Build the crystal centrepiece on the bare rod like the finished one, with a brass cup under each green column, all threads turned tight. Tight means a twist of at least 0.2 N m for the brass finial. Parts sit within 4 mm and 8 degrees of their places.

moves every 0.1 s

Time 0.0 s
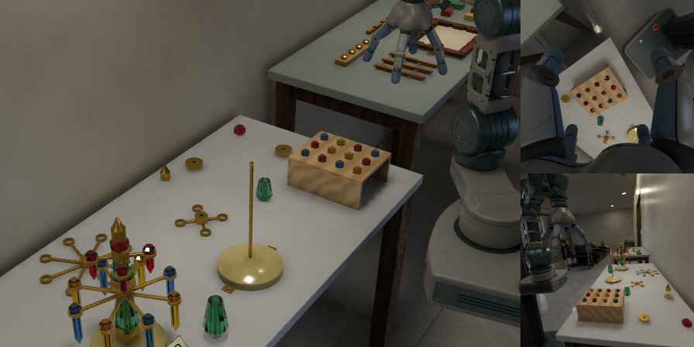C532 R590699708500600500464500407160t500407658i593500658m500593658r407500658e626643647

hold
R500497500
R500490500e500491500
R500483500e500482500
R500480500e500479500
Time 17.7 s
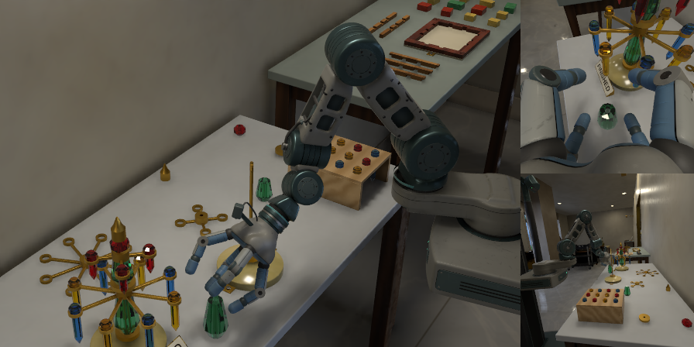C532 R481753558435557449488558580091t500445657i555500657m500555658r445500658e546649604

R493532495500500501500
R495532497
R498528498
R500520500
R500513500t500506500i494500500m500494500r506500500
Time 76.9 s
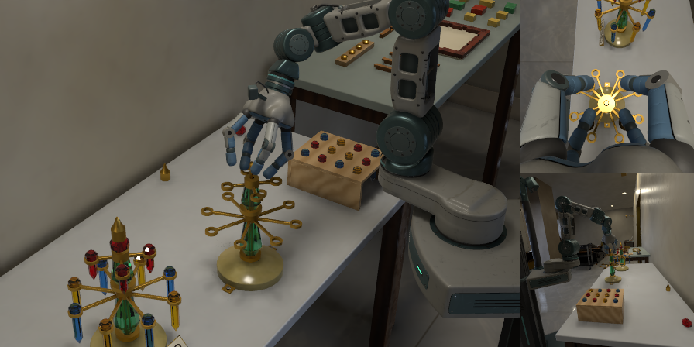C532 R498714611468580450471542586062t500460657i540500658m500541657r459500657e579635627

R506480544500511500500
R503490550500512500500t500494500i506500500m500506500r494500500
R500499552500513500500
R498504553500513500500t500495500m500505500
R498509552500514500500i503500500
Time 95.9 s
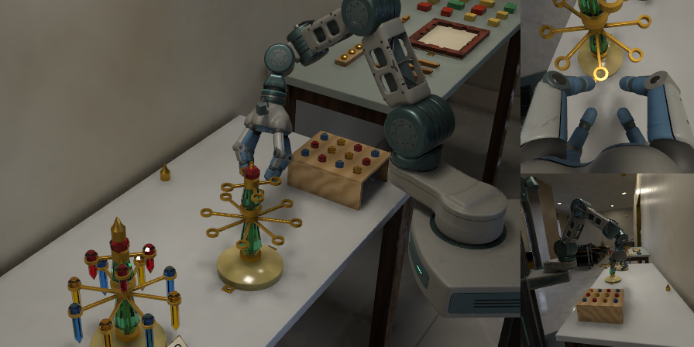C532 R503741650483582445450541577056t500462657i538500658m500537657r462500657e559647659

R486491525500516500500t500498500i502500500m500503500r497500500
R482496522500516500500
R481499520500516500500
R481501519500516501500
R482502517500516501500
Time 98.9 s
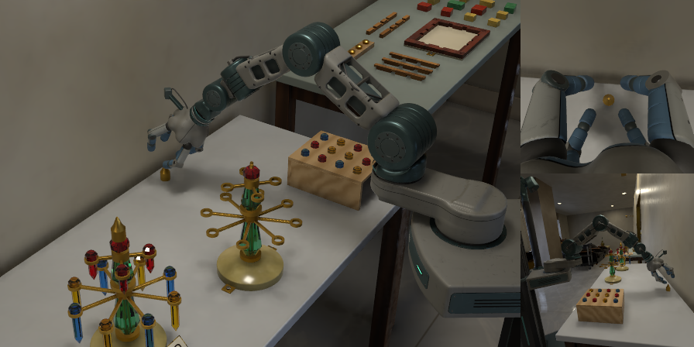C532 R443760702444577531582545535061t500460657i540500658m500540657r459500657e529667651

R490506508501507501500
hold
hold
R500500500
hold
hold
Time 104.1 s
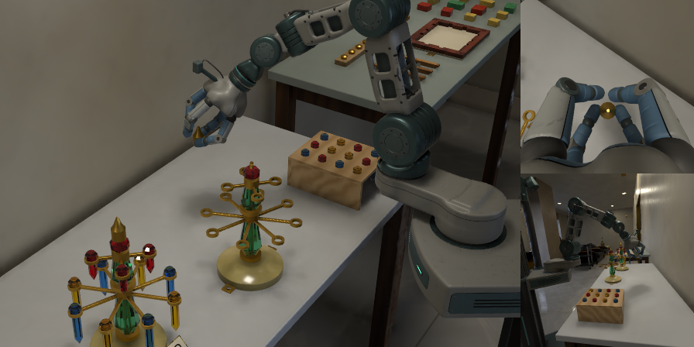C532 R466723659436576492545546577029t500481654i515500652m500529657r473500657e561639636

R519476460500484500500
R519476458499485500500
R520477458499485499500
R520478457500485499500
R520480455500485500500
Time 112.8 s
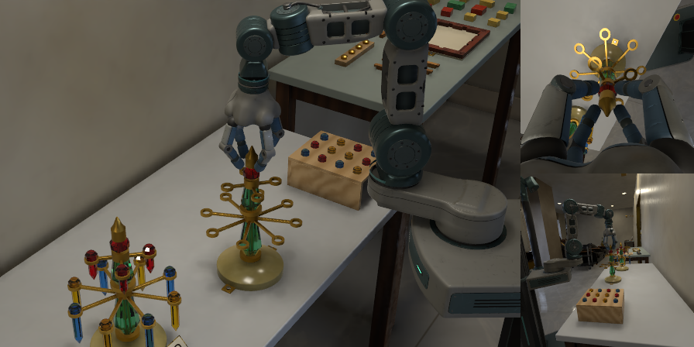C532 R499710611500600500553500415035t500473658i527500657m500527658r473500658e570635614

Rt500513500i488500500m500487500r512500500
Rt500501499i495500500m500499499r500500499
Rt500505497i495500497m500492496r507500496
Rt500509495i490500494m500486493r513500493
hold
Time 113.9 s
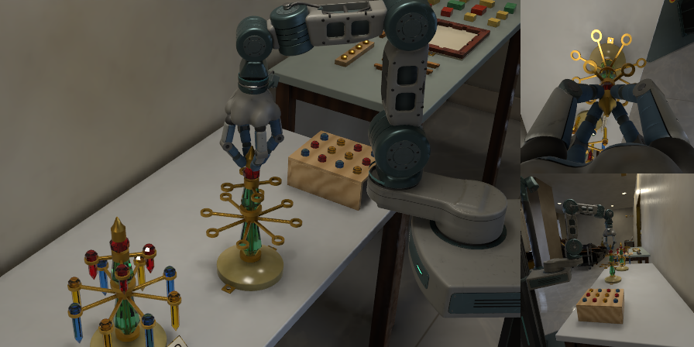C532 R499710611500600500525500403021t500481657i520500657m500521658r479500658e570635613

R499501500500553500500t500511495i486500493m500482491r517500492
R499501500500553500500t500512494i484500492m500480490r518500491
R499500500500554500500i483500491m499480489r519500490
R499500500500554500500
R499501500500553500500t500512494
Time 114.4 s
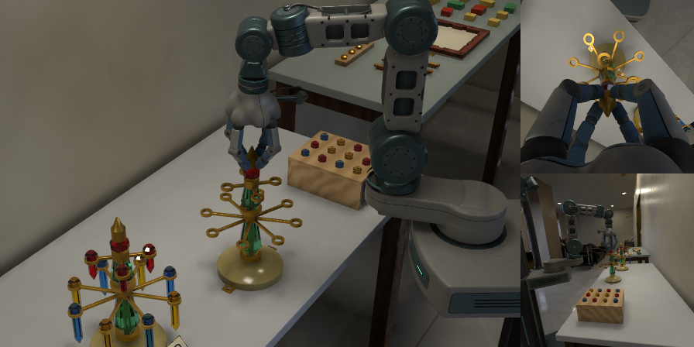C532 R499710611500600500440500420021t500481657i520500657m500521658r480500657e570635607

R499500501500553500500
R499500501500554500500
R499500501500554500500
R499500501500554500500
R499500501500553500500
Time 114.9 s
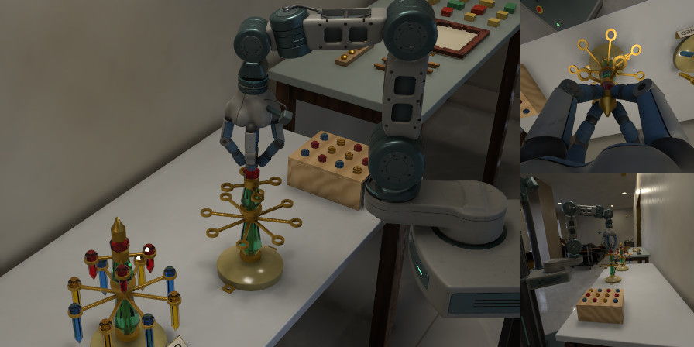C532 R499711611500600500401500516021t500481657i520500657m500521658r480500657e569635601

R499500501500553500500
R499500501500554501500
R499500501500554501500
R499500502500553500500
R500500502500553500500
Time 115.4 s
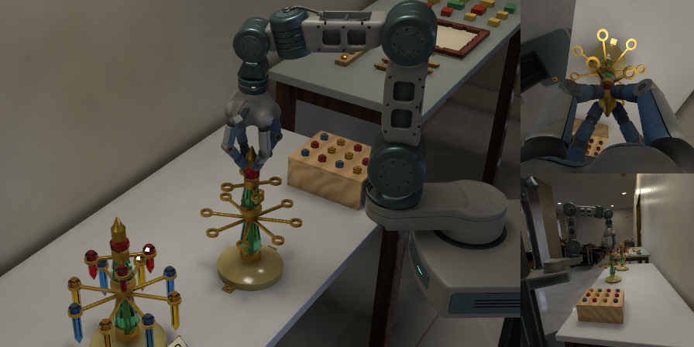C532 R499711610500600500459500591021t500481657i520500657m500520658r480500657e568635596

R500500502500554500500
R500500502500554500500
R500500501500554500500
R500500501500554500500
R500500501500553500500
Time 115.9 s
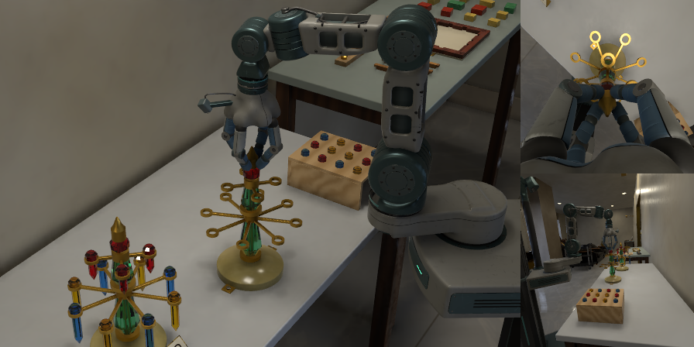C532 R499711611500600499555501584021t500481657i520500657m500520658r480500657e567635591

R500499501501552500500
R501499501501547500500
R501499501500538500500
R501499501500523500500
hold
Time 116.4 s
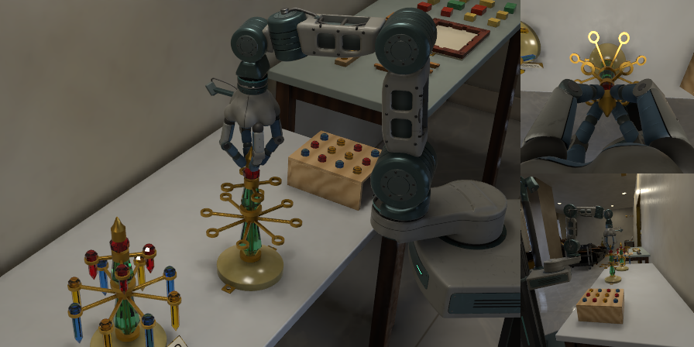C532 R499711611500600500597500524021t500481657i519500657m500520658r480500657e566635588

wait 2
Rt500506498i491500496m499490496r510500496
Rt500499500i501500500m500501500r501500500
Rt500498500i502500500m500502500r498500500
Rt500496500i504500500m500504500r496500500
Rt500494499i506500499m500505499r494500499
Rt500494499i505500500
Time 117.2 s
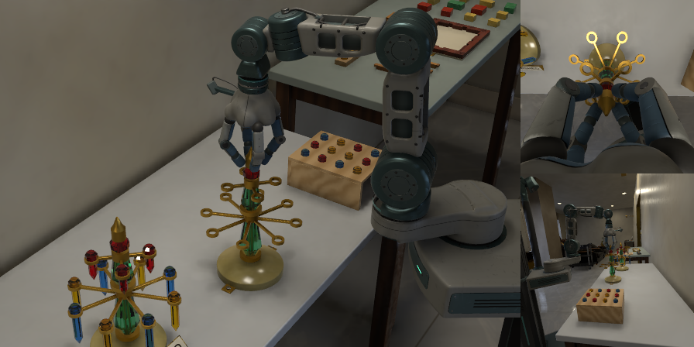C532 R499710611500600500597500523028t500477658i523500657m500524658r476500658e566635587

Rt500497500r498500500
Rm500501500
R499500500500488500500
R499500500500466500500
R500500500500450500500
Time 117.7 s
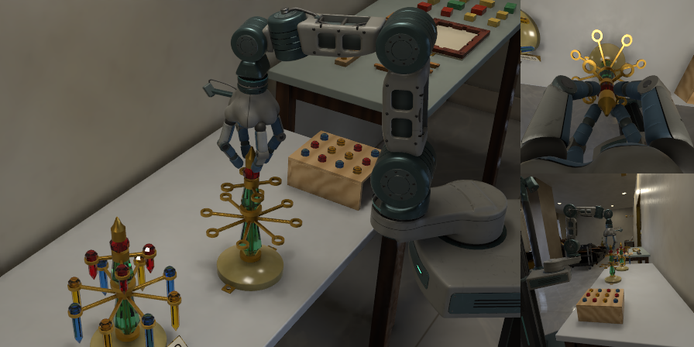C532 R499710611500600500590500545035t500473658i527500657m500527657r473500658e566635588

R501500500500446500500
R501500500500445500500
R500500500500445500500
R500500500500445500500
R500500500500445500500
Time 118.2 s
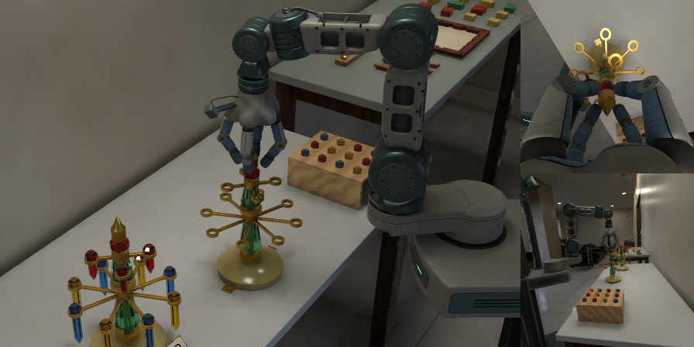C532 R499710611500600500509500600035t500473658i527500657m500527657r473500658e568635592

R500500500500445500500
R500500500500445499500
R500500500500445499500
R500500500500446500500
R500500500500446500500
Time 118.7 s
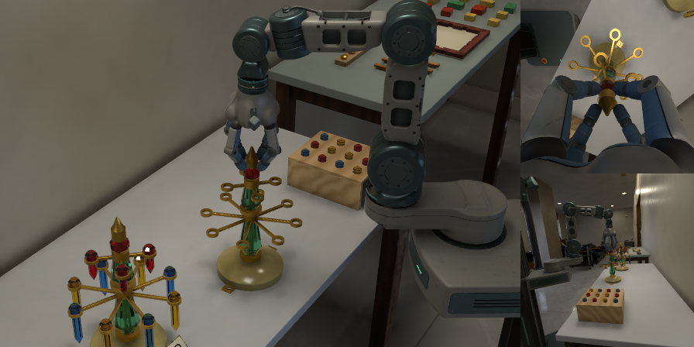C532 R499710611500600500420499560035t500473658i527500657m500527657r473500658e569635598

R500500500500445500500
R500500500500445500500
R500500500500445500500
R500500500500445499500
R500500500500446499500
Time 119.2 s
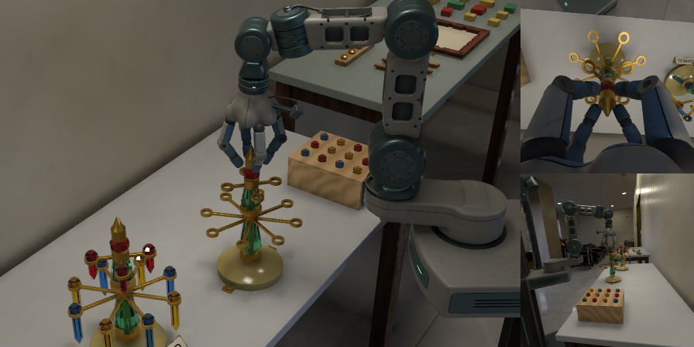C532 R499711611500600500407500463035t500473658i527500657m500527657r473500658e570635604

R500500500500446500500
R500500500500445500500
R500500500500445500500
R500500500500445500500
R500500500500445500500
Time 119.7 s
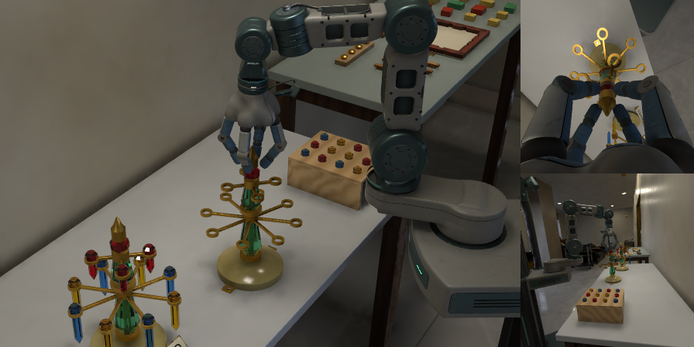C532 R499711611500600500483500401035t500473658i527500657m500527657r473500658e570635610

R500499500500445500500
R500499499500449500500
R500500499500456500500
R500500500500469500500
R500500500500485500500
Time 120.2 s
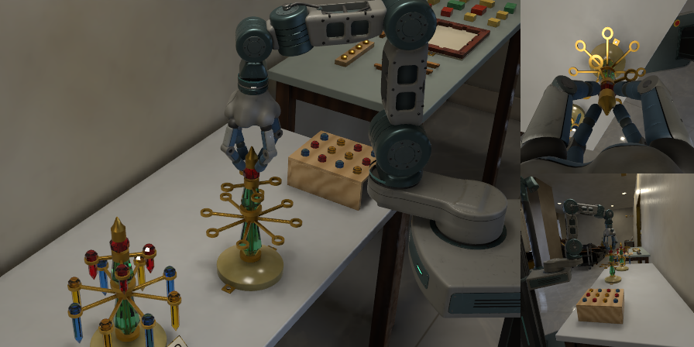C532 R499710610500600500562500422035t500473658i527500657m500527657r473500658e570635614

R500500500
hold
Rt500512500i489500500m500489500r512500500
hold
Rt500512500i488500500m500488500r512500500
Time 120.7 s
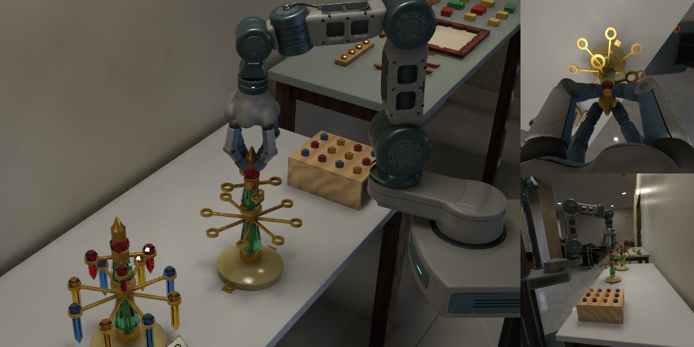C532 R499710611500600500565500424022t500479659i521500658m500521658r480500658e570635614

Rt500502498i498500498m500498498r503500497
Rt500506495i491500494m500491494r510500493
Rt500511492i484500489m500485490r517500489
R500500500500512500500t500507495i489500493m500490494r511500493
R500499500500534500500m500491495r510500494
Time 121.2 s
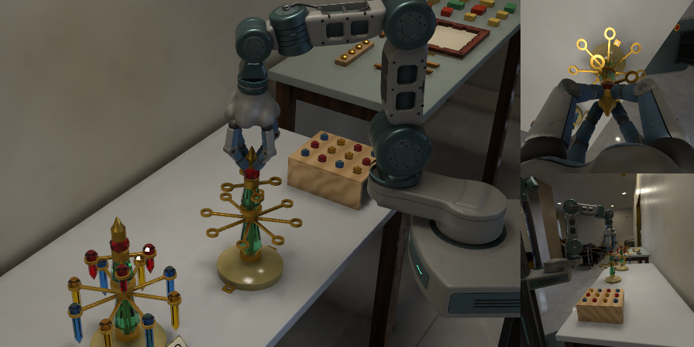C532 R499711611500600500560500420020t500480657i520500656m500520657r481500657e570635614

R501499500500549500500i490500495r510500495
R501499500500554500500t500508497i488500495m500489495r512500495
R500499500500554500500t500509496i487500494m500488494r514500493
R500499500500554500500t500510496i485500493m500486493r516500492
R501499499500555500500t500510495
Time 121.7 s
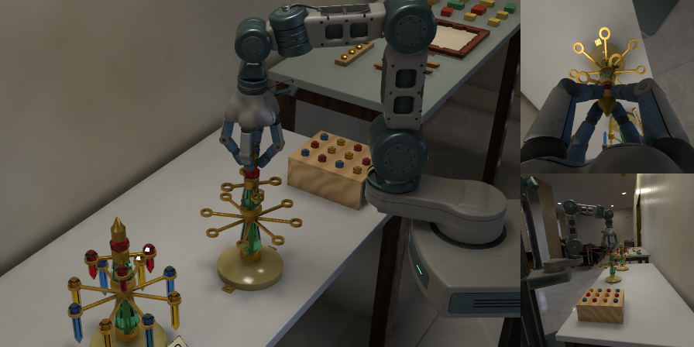C532 R499711611500600500469500405020t500480656i520500656m500520656r481500657e570635609

R501499499500555500500
R500499499500554500500
R500498499500554500500
R500499499500555500500
R500499499500555500500
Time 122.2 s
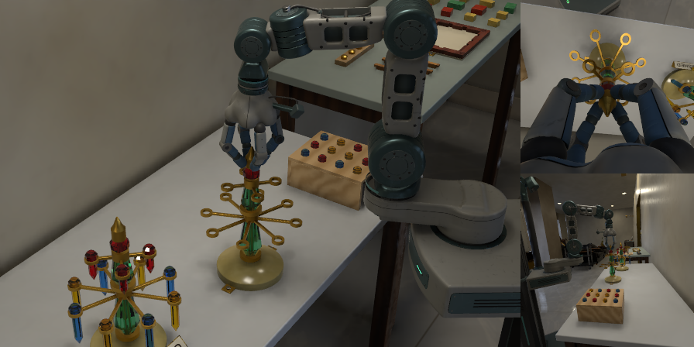C532 R499711611500600500406500467020t500480656i520500656m500520656r481500657e570635603

R500498499500554500500
R500499499500554500500
R500499499500554500500
R500498499500554500500
R500499499500555500500
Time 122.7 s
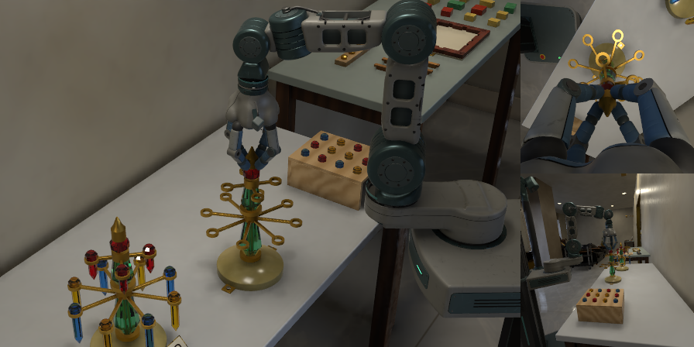C532 R499711611500600500429500570020t500480656i520500656m500520656r481500657e569635597

R500499499500555500500
R500498499500554500500
R500499499500554500500
R500499499500554500500
R500498500500555500500t500509496i485499492r515499492
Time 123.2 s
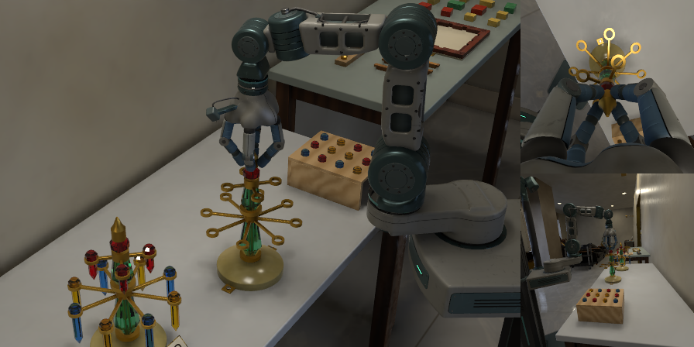C532 R499711611500600500512500599020t500481656i520500656m500520656r481500657e567635592

R500499500500555500500
R500499499500554501500
R500498499500554500500
R500498500500554500500
R500499500500551500500
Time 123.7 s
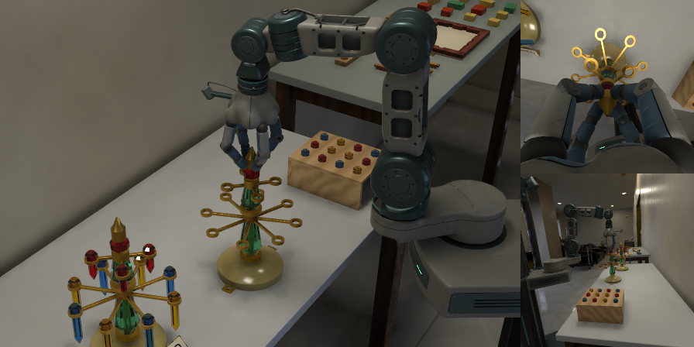C532 R499711611500600500594500533020t500480656i520500656m500520656r481500656e566635587

R500499500501545500500
R500499500500531500500i485499492r515499492
R500498500500515500500i485499492r515499492
Rt500508497i487499494m500488494r512499494
Rt500506497i490499495m500491495r510499495
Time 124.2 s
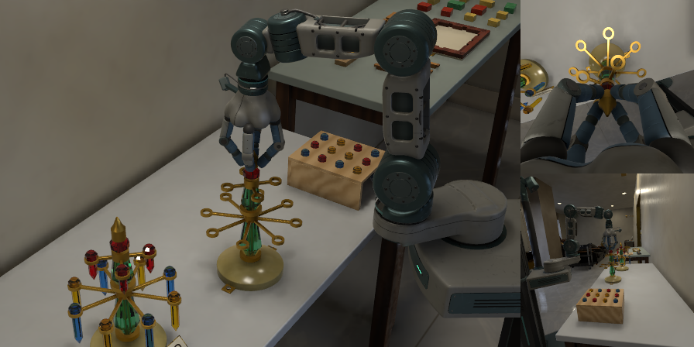C532 R499711611500600500599500486020t500480657i520500656m500520656r481500656e566635586

Ri490498495r510498495
Rt500506497i490498495r510498495
Ri489498495r510498496
Ri489498495r510498496
R501497500i489498495r510498495
Ri489498495r510498495
Ri489498495m500491496r510498495
Ri489498495r510498495
Rt500505498i491499496m500492497r508499496
Rt500502500i497500499m500497499r503500499
Rt500499500i501500500m500501500r499500500
Rt500497500i503500500m500503500r497500500
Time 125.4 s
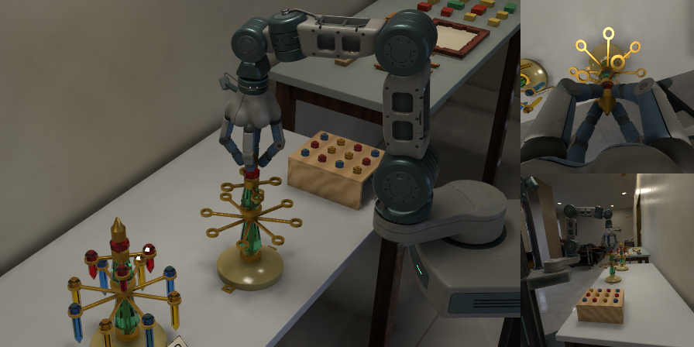C532 R499711611500600500599500487024t500478657i522500657m500521657r479500657e566635586

Rt500496499i504500499m500504499r496500499
R500500500i503500500r497500500
Rt500498500m500502500r497500500
Rt500498501i502500501m500502501r497500501
R500500500500496500500
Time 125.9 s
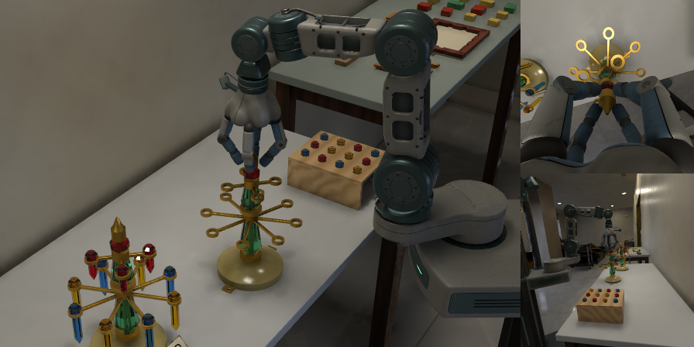C532 R499710611500600500599500487032t500474657i525500657m500525656r475500657e566635586

R500500500500477500500m500502501
R500500500500458500500t500499500i501500500
R500500500500448500500r499500500
R500500501500446500500i501500500
R500500500500446500500
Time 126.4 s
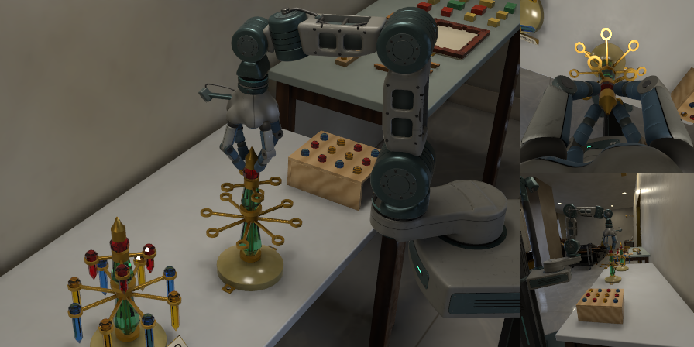C532 R499710611500600500583500556034t500473657i526500657m500526657r473500658e567635588

R500500500500446500500
R500500500500446500500e504499512
R500499501500446500500
R500500501500446500500
R500500499500445500500
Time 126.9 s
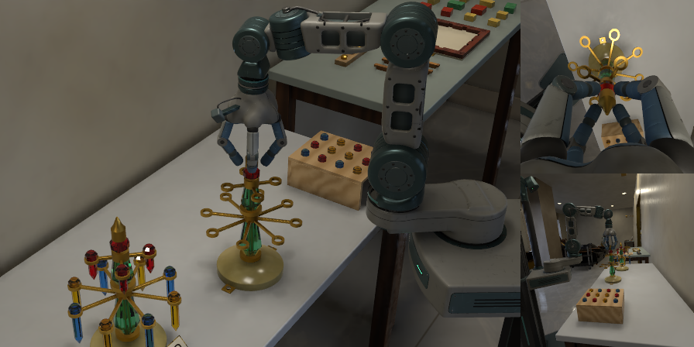C532 R499711611500600500487500599034t500473657i527500657m500526657r473500658e568634593

R500500499500445500500
R501500501500446499500
R500500501500446499500
R500500500500446500500
R500500500500446500500
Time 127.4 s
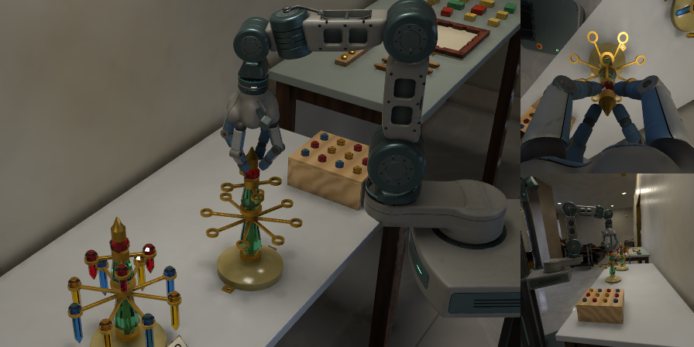C532 R499711611500600500409499542034t500473657i527500657m500526657r473500658e570634599

R500499500500446500500
R500500500500446500500
R500500500500446500500
R500500500500446499500
R500500500500446499500
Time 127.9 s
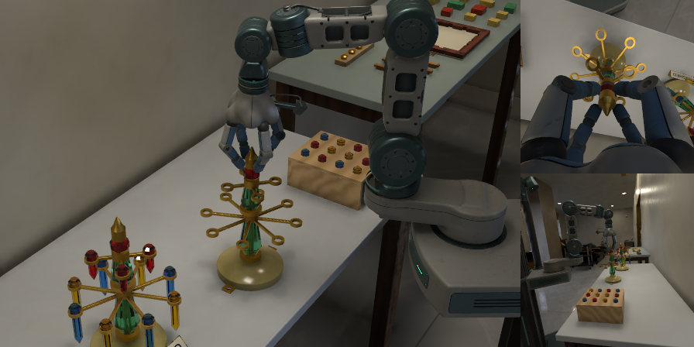C532 R499710610500600500416500445034t500473657i527500657m500526657r473500658e570634605

R500500500500446500500
R500499500500446500500
R500500500500446500500
R500500500500446500500
R500500500500446500500
